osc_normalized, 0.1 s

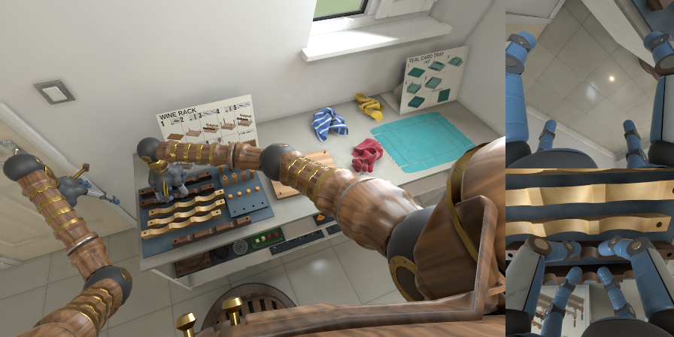R 642 153 77, 0 0 -100, 73 69 0, 45, tips 0 -32 179, 32 0 179, 0 32 179, -32 0 179. L 638 481 124, 0 0 -100, 0 -100 0, 195, tips 0 110 179, 110 0 179, 0 -110 179, -110 0 179. Base. Head -18 56. Camera 106 -19 941, 53 -17 -83, -30 -95 0

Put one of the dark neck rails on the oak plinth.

[0.002, -0.001, -0.028, 0.000, 0.000, 0.000, 0.54, 0.000, 0.000, 0.000, 0.000, 0.000, 0.000, 0.000, 0.000, 0.000, 0.000, 0.000, 0.000, 0.000, 0.000, 0.000, 0.000, 0.000, 0.000, -1.00, 0.000, 0.000, 0.000, 0.000, 0.000, 0.000, 0.000, 0.000, 0.000, 0.000, 0.000, 0.000, 0.000, 0.000, 0.000, 0.000, 0.000]
